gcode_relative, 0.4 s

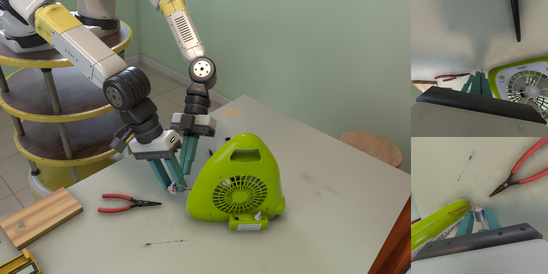R 891 -166 48, 41 15 -90, -85 -29 -43, 33. L 872 -115 55, 39 -61 -69, 92 32 24, 1. Camera 1284 -521 603, -52 60 -60, 72 69 6

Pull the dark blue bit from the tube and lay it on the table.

T1 G91 G1 X-0.1 Y-0.4 Z0.7 A0.0 B0.0 C0.0 S0.0
T2 G91 G1 X0.0 Y0.0 Z0.0 A0.0 B0.0 C0.0 S0.0
